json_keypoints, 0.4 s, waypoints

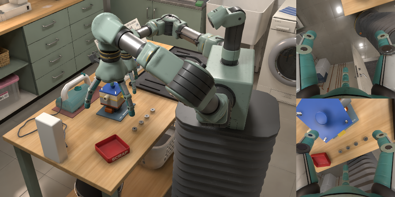R 502 -181 187, 0 0 -100, -97 -25 0, 138, tips 0 -77 147, 67 38 147, -66 38 147. L 347 356 476, 0 0 -100, 0 -100 0, 142, tips 0 82 147, 71 -41 147, -71 -41 147. Base. Camera 12 1121 1060, 23 -79 -57, -96 -28 0
{"right": {"points": [501.9, -181.3, 306.6, 578.4, -162.0, 186.6, 425.4, -201.0, 186.6], "thumb": [0.0, -77.1, 146.8], "index": [66.7, 38.4, 146.9], "middle": [-66.3, 38.5, 146.6]}, "left": {"points": [346.9, 355.8, 596.3, 346.7, 274.6, 476.5, 346.7, 436.7, 476.2], "thumb": [0.0, 82.0, 146.6], "index": [71.1, -41.0, 146.5], "middle": [-71.1, -41.0, 146.5]}, "base": [0.0, 0.0, 0.000]}

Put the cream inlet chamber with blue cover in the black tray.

{"right": {"points": [534.2, -185.8, 306.4, 603.6, -224.2, 186.7, 465.8, -147.2, 186.2], "thumb": [0.0, -77.1, 146.1], "index": [66.8, 38.4, 146.9], "middle": [-66.7, 38.5, 146.3]}, "left": {"points": [346.9, 355.8, 596.3, 346.8, 274.6, 476.5, 346.8, 436.7, 476.2]}, "base": [-0.1, -0.1, 0.000]}
